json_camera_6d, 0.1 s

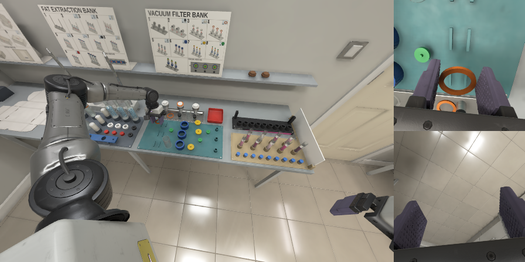R 329 194 248, 0 58 81, 57 67 -48, 94. L -246 -63 820, 5 76 65, -96 -14 25, 47. Head 55 54. Camera 1514, 0 -58 -81
{"right": {"position": [0.329, 0.194, 0.248], "rotation": [0.822, -0.463, 0.331, 0.569, 0.669, -0.479], "gripper": 0.094}, "left": {"position": [-0.246, -0.063, 0.820], "rotation": [-0.279, 0.633, -0.722, -0.959, -0.141, 0.247], "gripper": 0.047}, "head": [0.966, 0.949]}

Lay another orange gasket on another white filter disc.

{"right": {"position": [0.329, 0.194, 0.248], "rotation": [0.823, -0.462, 0.330, 0.568, 0.669, -0.479], "gripper": 0.094}, "left": {"position": [-0.240, -0.117, 0.823], "rotation": [-0.234, 0.694, -0.680, -0.971, -0.134, 0.198], "gripper": 0.044}, "head": [0.966, 0.949]}
